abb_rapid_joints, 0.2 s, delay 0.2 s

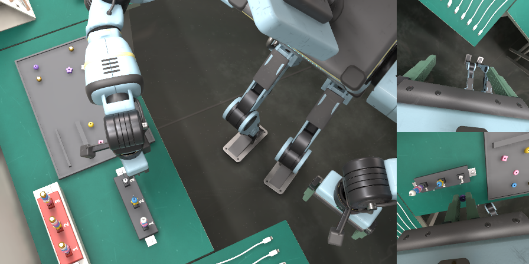R joints 137 24 -108 81 -73 82 -101, 583 -130 918, 0 0 -100, -42 -91 0, 13. L joints 7 132 40 114 128 -82 45, 426 284 1056, 0 0 -100, 0 -100 0, 110. Torso joints 350. Base. Camera 833 216 2099, -32 -22 -92, -64 76 4
T_ROB_R: MoveAbsJ [137.2,23.8,-107.6,81.1,-73.3,81.8,-101.2], vmax, fine, tool0;
T_ROB_R: g_MoveTo 13.5;
T_ROB_L: MoveAbsJ [6.7,132.4,40.3,114.4,127.9,-81.7,45.3], vmax, fine, tool0;
T_ROB_L: g_MoveTo 110.0;
Set_torso [350.5];
Set_base [0.0,0.0,0.0];

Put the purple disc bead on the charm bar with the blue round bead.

T_ROB_R: MoveAbsJ [133.9,12.0,-106.7,61.5,-72.4,83.7,-108.4], vmax, fine, tool0;
T_ROB_R: g_MoveTo 10.4;
T_ROB_L: MoveAbsJ [6.8,132.4,40.4,114.4,128.1,-81.9,45.2], vmax, fine, tool0;
Set_torso [349.5];
Set_base [0.0,-0.1,0.0];
